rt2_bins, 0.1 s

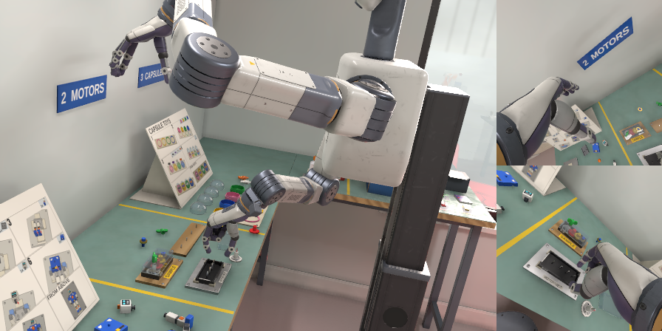R 360 44 69, 1 0 -100, 100 7 1, 21, tips 15 22 124, 15 72 125, 6 43 73, -10 40 64, -21 39 59. L 568 126 514, 0 0 -100, -100 0 0, 96, tips 15 12 123, 21 -106 124, 4 -106 125, -13 -107 122, -28 -104 102. Camera 133 1205 688, 14 -94 -30, -97 -19 13

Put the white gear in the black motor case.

0 122 112 128 127 128 136 218 128 127 128 128 128 128 128 128 128 128 128 128 128 128 128 128 128 128 128 128 128 0 128 128 128 128 128 128 128 128 128 128 128 128 128 128 128
